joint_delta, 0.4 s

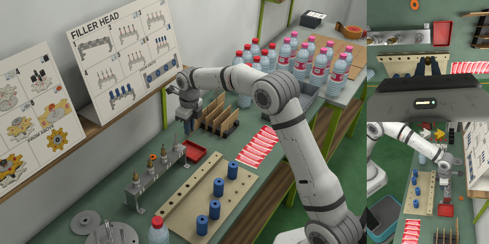R joints 67 34 82 0 64 -18, 292 -557 199, 0 0 -100, -76 -65 0, 15. Torso joints 523. Base. Camera 589 449 1084, -21 -75 -63, -96 27 -1

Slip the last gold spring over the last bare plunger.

R466549390500561562486 B500500500
